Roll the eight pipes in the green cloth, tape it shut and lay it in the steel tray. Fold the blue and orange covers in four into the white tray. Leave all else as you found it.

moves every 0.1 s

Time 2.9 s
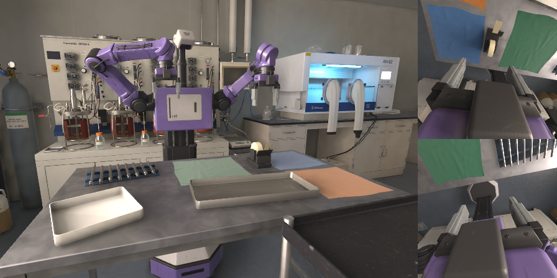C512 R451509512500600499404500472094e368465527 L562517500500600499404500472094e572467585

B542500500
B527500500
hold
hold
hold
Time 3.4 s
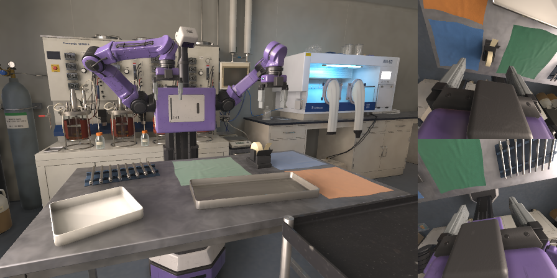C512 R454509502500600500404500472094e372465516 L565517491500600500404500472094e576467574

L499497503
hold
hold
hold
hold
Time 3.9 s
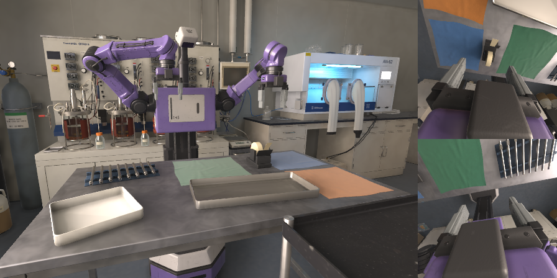C512 R454510501500600500404500472094e372465516 L566518490500600500404500472094e575467573

hold
hold
hold
hold
hold
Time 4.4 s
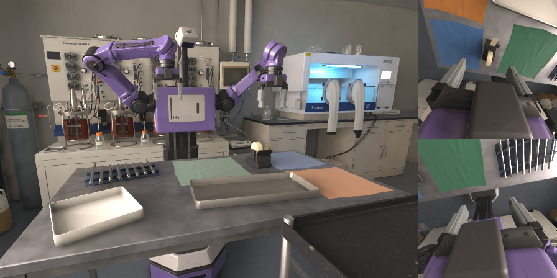C512 R454509502500600500404500472094e372465516 L565517490500600500404500472094e575467574

R500500499499501499500
R502501495498502498500
R506502488496504496500
R509503482494506494500
R511503477491509491500
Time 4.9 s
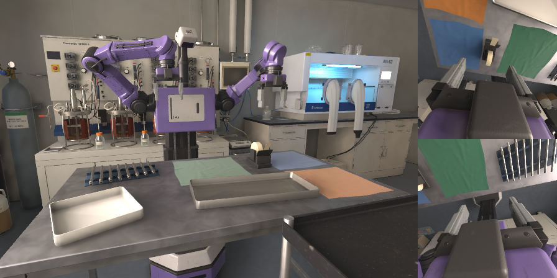C512 R456510498505600495403503477094e371466515 L565517490500600500404500472094e575467574

R513502472490511488500
R516501468489513485500
R519500463488514483500
R522498460487515480500
R524494458487516476500e490511497
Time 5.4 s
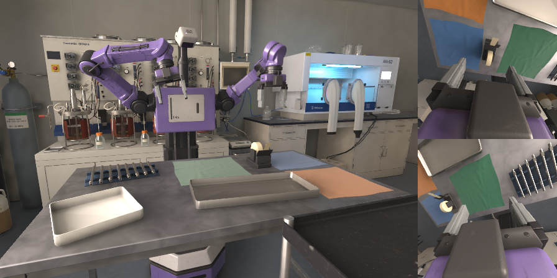C512 R463510483525594475403524494094e369470513 L565517490500600500404500472094e575467574

R526489457487516472500e488513498
R527484457489517468500e488514498
R527480458490516465500e487517496
R527475461492514462500e487518496
R526471466494511460500e486519497
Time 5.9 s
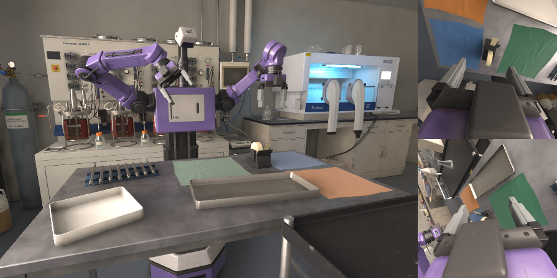C512 R475503465556568453426566508094e364476512 L565517490500600500404500472094e575467574

R525466473497508457500e486519498
R522463481500504455500e485521498
R519461490502499455500e485522499
R514461499505494456500e485523500
R509461508506489458500e485523501
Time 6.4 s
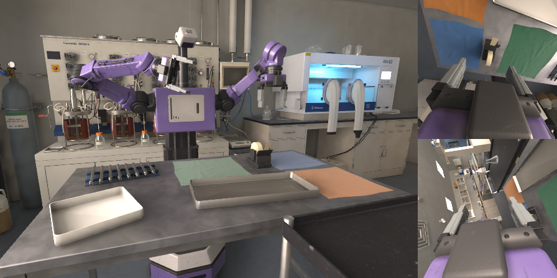C512 R483487459585523452480597512094e358484511 L565517490500600500404500472094e575467574

R503462517506483460500e485523502
R497465525504478465500e485522504
R490470532500474472500e486521505
R485479537494471480500e485519507
R480491541488470488500e487518507
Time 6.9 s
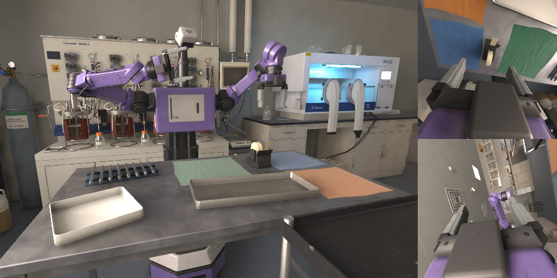C512 R481474470597483484519597514094e352493513 L565517490500600500404500472094e575467574

R475507541482470497500e488516508
R471526538477472507500e488515509
R467546531473474516500e489514509
R462564522471478524500e490512510
R456578509472482531500e490513510
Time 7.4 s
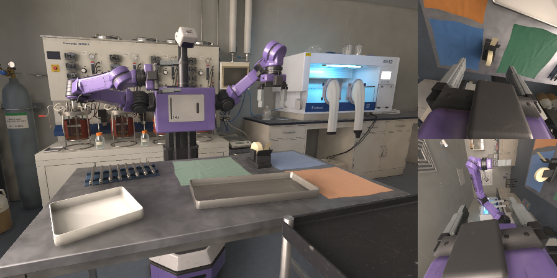C512 R469486484597496523506599489094e346500517 L565517490500600500404500472094e575467574

R449587497474486537500e491511510
R441591485477490541500e492510509
R433590475479494544500e493509508
R426585469482498545500
R420576464484502545500
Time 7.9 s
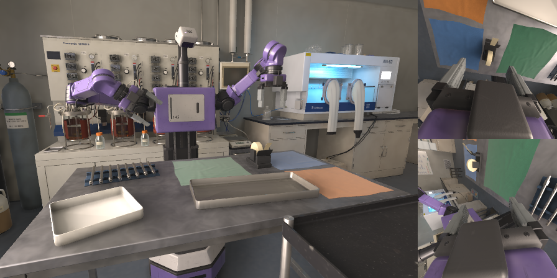C512 R441527477573563526452575455094e343505521 L565517490500600500404500472094e575467574

R417566464486505544500
R416554464488507541500
R418543467489508538500
R422533471491508535500
R429524475492508531500
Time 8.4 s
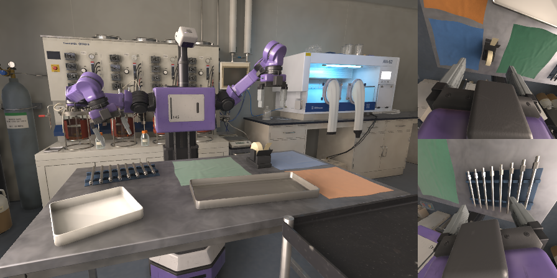C512 R406548463529595509417529453094e340507525 L565517490500600500404500472094e575467574

R438517480493508527500
R448511484494507522500
R459507488496505517500
R471504492497504512500
R483502495498502508500
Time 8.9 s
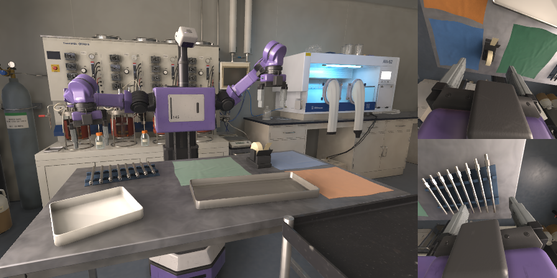C512 R388552458503600501409504460094e340509526 L565517490500600500404500472094e575467574

hold
hold
R500499500
hold
hold
R500505500500500500490
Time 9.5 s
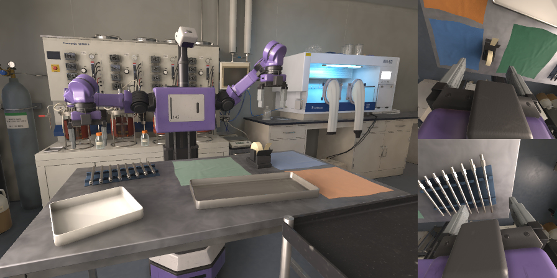C512 R386552457500600500408500460094e340509526 L565517490500600500404500472094e575467574

R500511500500500500471
R499521500
R499527500500500500481
R499531500
R499531500500500499484
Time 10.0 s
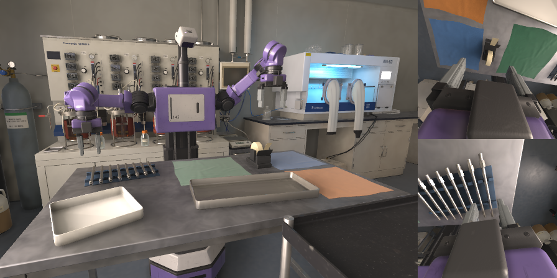C512 R385561457500600500408500460046e339510527 L565517490500600500404500472094e575467574

R499531500
R499530500500500499494
R500528500
R500526500
R500524500
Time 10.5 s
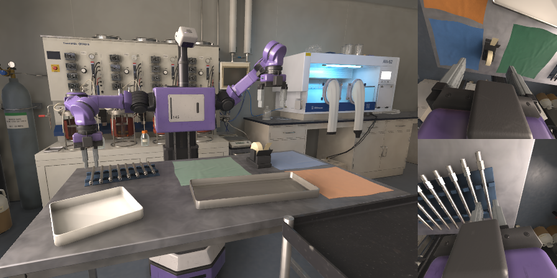C512 R385573457501600500408501460024e339512527 L565517490500600500404500472094e575467574

R500521500
R500517500
R500513500
R500508500
hold
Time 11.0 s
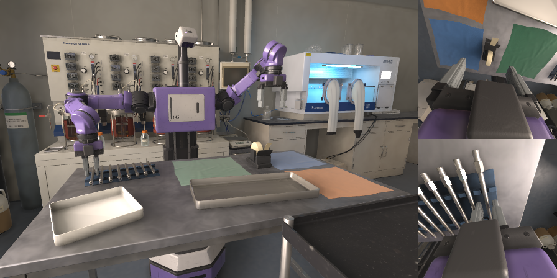C512 R385581457501600500408501460024e339512526 L565517490500600500404500472094e575467574

hold
hold
R500500501500500500476
hold
hold
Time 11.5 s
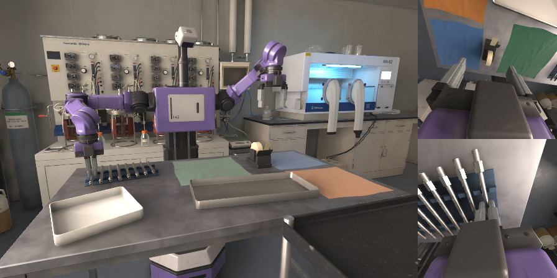C512 R385581457501600500408501460009e339512526 L565517490500600500404500472094e575467574

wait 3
R500494500
R500487500
R501478500
R502472501
R507471503500498500500
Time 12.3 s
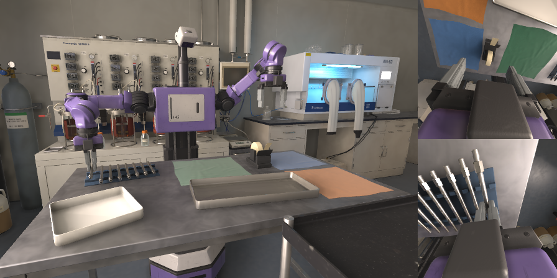C512 R385574457501600500408501460009e339512527 L565517490500600500404500472094e575467574

R513474505500495500500
R522482509500491501500
R531488513500488501500e503494492
R540494517500485500500e506494488
R545498520500484500500
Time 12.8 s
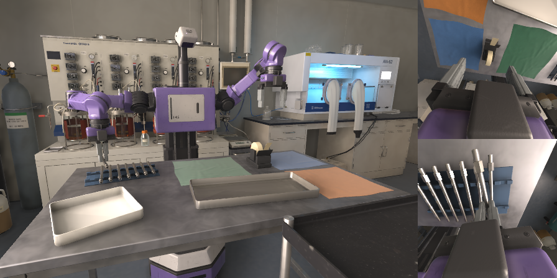C512 R395567461500600500414500449009e340510525 L565517490500600500404500472094e575467574

R547499520500483500500
R548500521500482500500
R547500521501482499500
R548500521501482499500
R548500520500482499500
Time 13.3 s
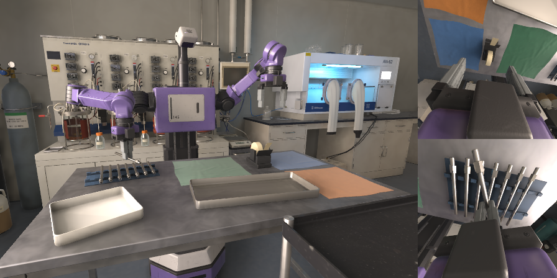C512 R418567471500600500432500426009e346504516 L565517490500600500404500472094e575467574

R548500521500482500500
R548500521500482500500
R548500521500482500500e530486474
R548500520500482499500
R548500520500482499500
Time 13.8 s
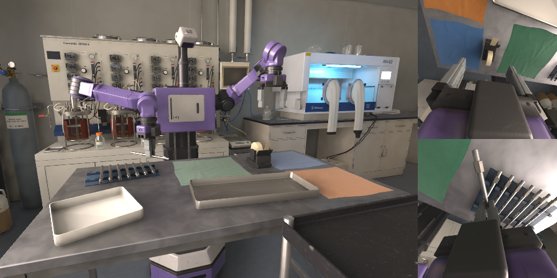C512 R438567479499600500455500411009e359497504 L565517490500600500404500472094e575467574

R548499520500482499500
R548499521500482499500e540490477
R548499520500482499500e542492479
R548500520500482499500e544495480
R548500520500482500500e546496482
